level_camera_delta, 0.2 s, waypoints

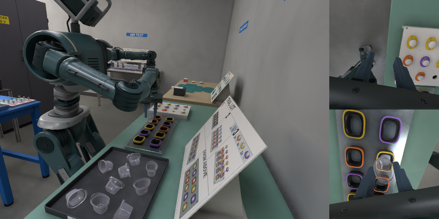R -51 318 854, 0 100 -1, -99 0 -14, 34. L -93 241 1309, 0 100 1, 92 1 -38, 38. Base. Camera 414, 2 31 95, 100 -7 0

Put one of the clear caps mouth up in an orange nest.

R513500563501518500498 L500500500500500500500 B500500500
